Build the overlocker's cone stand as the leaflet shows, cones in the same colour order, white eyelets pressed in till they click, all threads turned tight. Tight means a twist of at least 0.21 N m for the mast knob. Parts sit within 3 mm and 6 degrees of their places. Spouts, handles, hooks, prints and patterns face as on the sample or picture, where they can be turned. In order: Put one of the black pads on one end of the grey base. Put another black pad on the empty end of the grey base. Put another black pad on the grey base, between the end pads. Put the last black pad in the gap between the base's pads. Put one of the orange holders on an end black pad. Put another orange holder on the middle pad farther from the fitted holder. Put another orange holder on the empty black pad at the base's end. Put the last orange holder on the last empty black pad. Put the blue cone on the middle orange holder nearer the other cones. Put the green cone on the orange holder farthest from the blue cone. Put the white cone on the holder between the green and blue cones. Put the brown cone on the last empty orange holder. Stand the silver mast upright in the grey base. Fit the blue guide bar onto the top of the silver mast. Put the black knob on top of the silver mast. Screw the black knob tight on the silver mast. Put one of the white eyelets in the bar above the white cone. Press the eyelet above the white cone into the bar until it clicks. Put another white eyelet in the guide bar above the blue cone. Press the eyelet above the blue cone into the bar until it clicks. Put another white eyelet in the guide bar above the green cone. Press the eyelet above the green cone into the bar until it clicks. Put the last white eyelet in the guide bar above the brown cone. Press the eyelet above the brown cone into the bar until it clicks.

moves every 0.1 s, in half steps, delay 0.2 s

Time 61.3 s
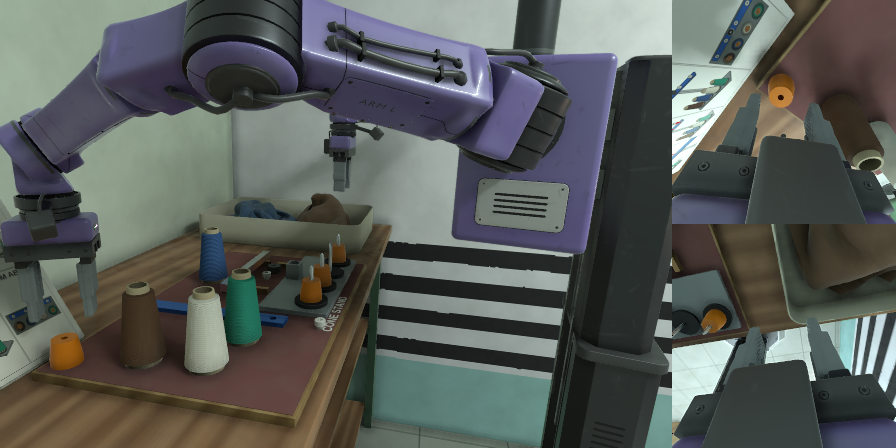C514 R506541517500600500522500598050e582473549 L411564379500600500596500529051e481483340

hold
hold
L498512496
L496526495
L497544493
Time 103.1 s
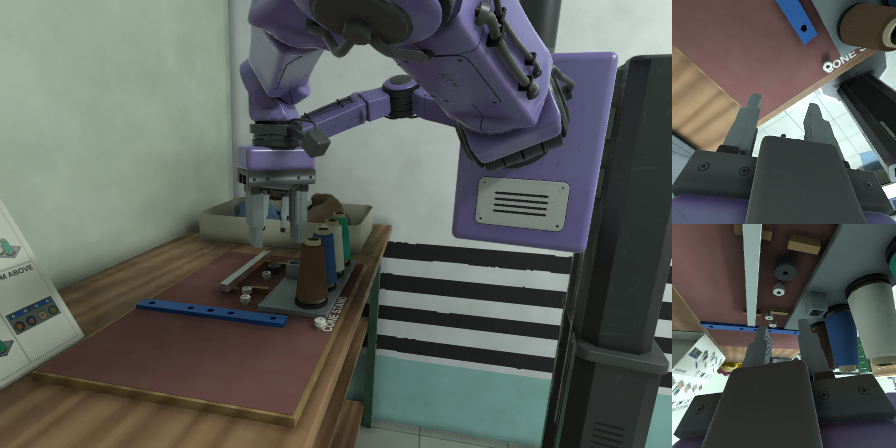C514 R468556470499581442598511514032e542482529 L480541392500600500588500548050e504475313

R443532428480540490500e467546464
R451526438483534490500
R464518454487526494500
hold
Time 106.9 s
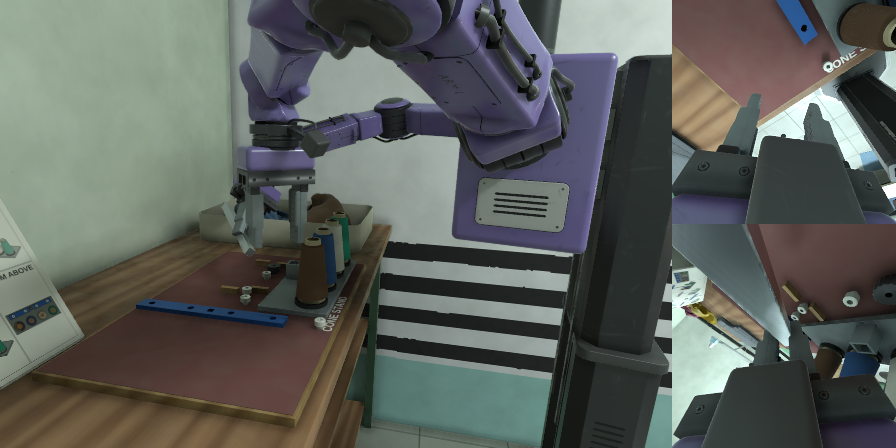C514 R454557456485571431566560546015e537496526 L480541392500600500588500548050e504475313

R500500500522402597500
R500498500520402596500
R502500501520404596500
R502500501520404596500
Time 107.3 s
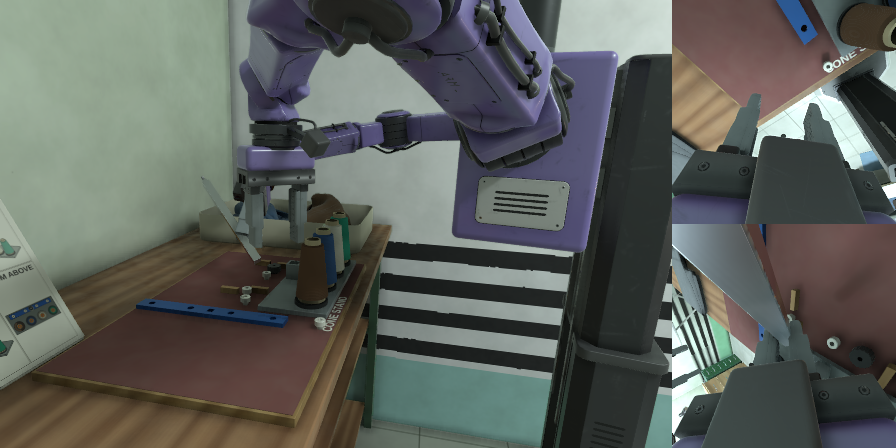C514 R454557456485571431483567572015e539503527 L480541392500600500588500548050e504475313

R500500500520406593500e506536499
R514494500518420579500
R537486499511446554500
R566478500507466535500
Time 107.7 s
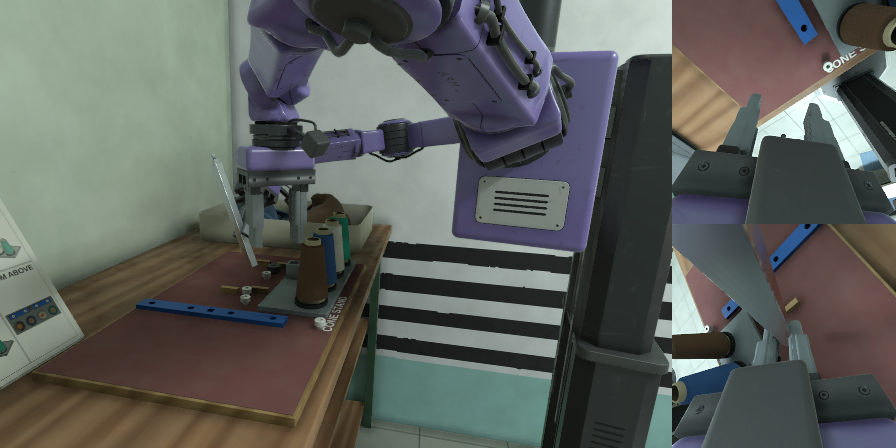C514 R454557456484571431419531550015e540508527 L480541392500600500588500548050e504475313

R588470501504474525500e557496558
R599470502505476523500e567498560
R605472501505478521500
R593484500502482514500
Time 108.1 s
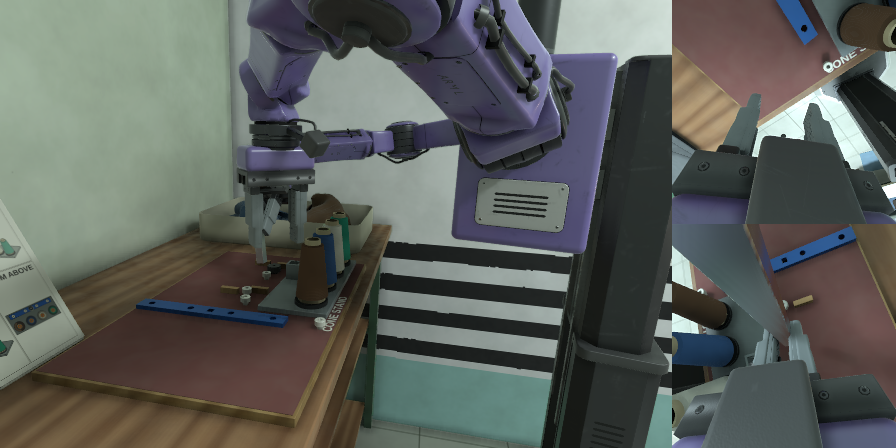C514 R465554456483571431406509532015e546509533 L480541392500600500588500548050e504475313

R572500499
R544510500
hold
hold
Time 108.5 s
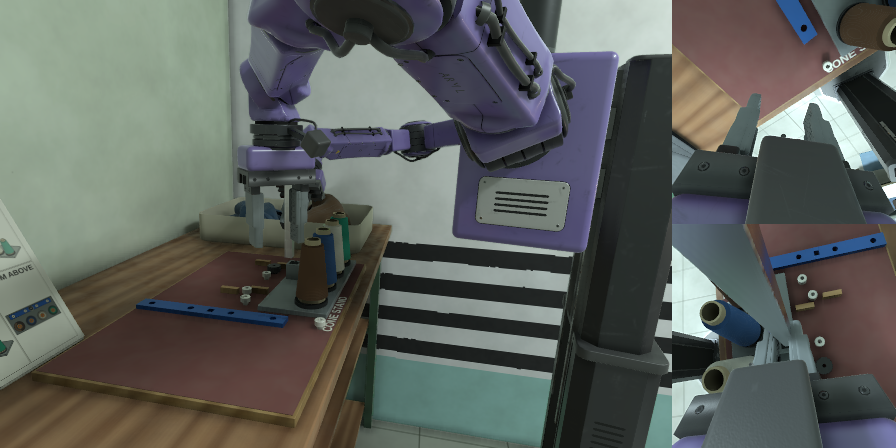C514 R479552456484571431403500523015e556509542 L480541392500600500588500548050e504475313

R501500498500500500500
hold
hold
R501506498
R500512497
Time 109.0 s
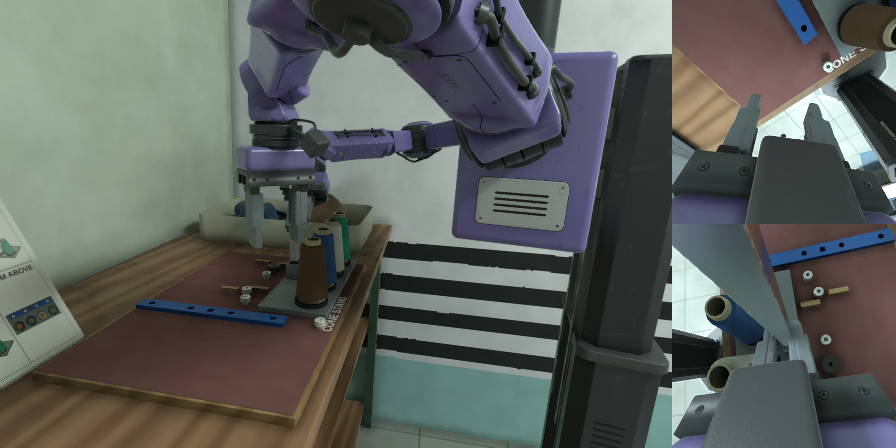C514 R481553456484571431403500522015e558509542 L480541392500600500588500548050e504475313

R501518496500498500500
R501520498
R500528500
R500536500
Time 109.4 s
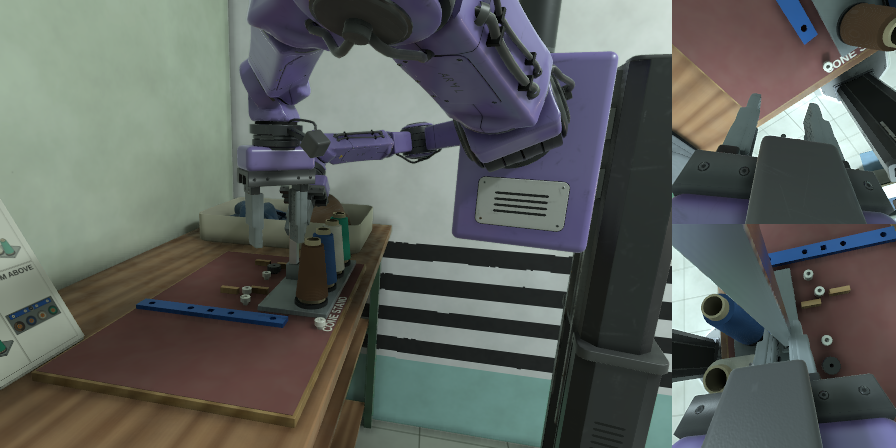C514 R481555455485571431402500522015e558510542 L480541392500600500588500548050e504475313

R500540497
R501536498
R501524498e502518497
hold
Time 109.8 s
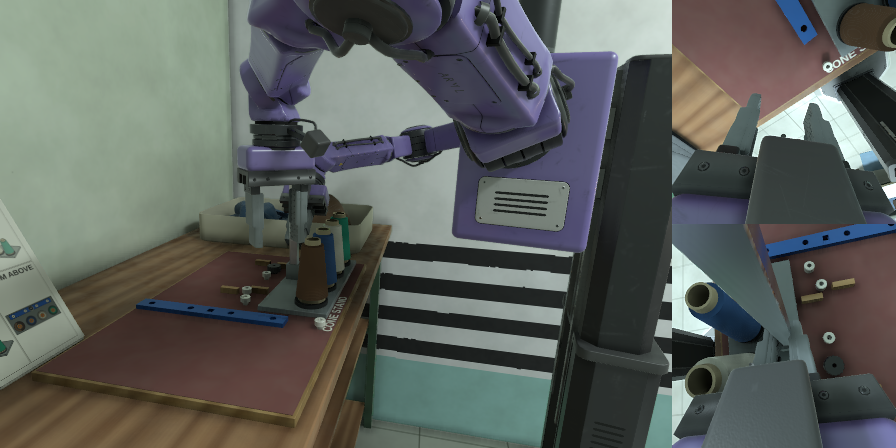C514 R481560456485571431402500522015e557512542 L480541392500600500588500548050e504475313

hold
hold
hold
R500502497500500500515
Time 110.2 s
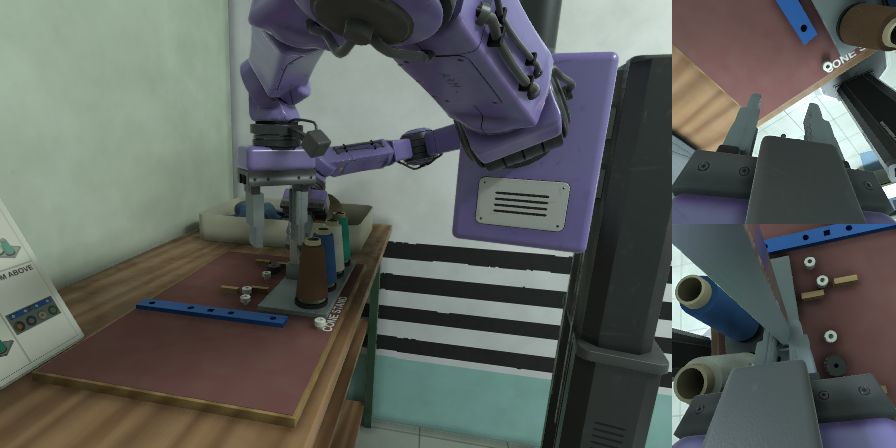C514 R481562456485571431402500522015e558514541 L480541392500600500588500548050e504475313

hold
hold
hold
R503492510 L494506505500496500494
R505478523 L482516514500486500500
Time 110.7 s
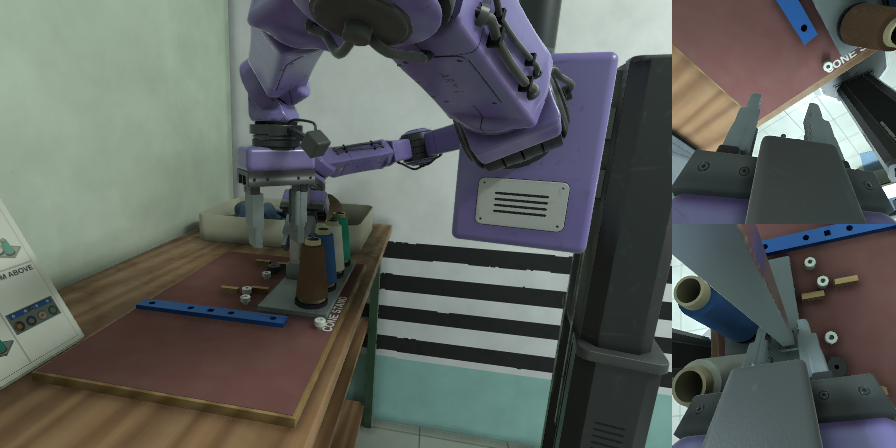C514 R481563455485571431402500522030e558514541 L480541392500600500588500548050e504475313

R507460539504504498500 L466530527500474500500
R508446550509508494500 L453542538500464500500
R508442550517514490500 L445550547500458500500
R508444540525518486500 L441554549502454501500
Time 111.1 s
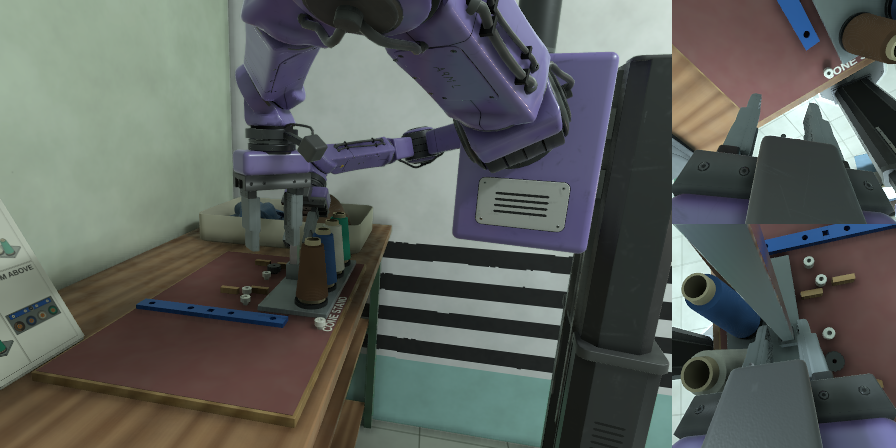C514 R481560458484571431402500522030e559512543 L477543394500600500584500554044e502472316

R505450531529524484520e493438503 L439556548502454501500e448484576
R507458525533526482500e485440497 L439556548502452501500e449494574
R509468529533528482500 L439556548502452501500e451502576
R513476536534526480500 L440554550502452501500e454506578
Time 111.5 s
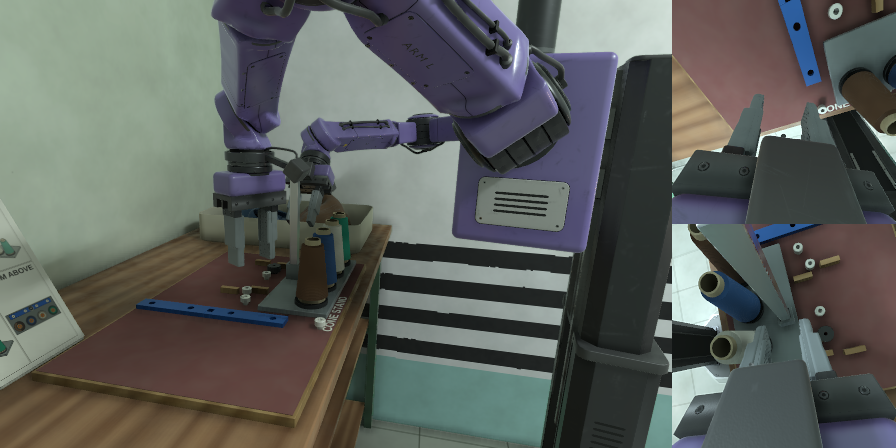C514 R483551466483579442405503532050e561502545 L468552402501600499569500573044e494466328

R516484543534528480500 L440556550502454501500e459508579
R518488547534528480500 L440554550502454501500e462516578
R520492548536528481500 L443550545500456503500e466520572
R521492549534526480500 L451544538500462503500
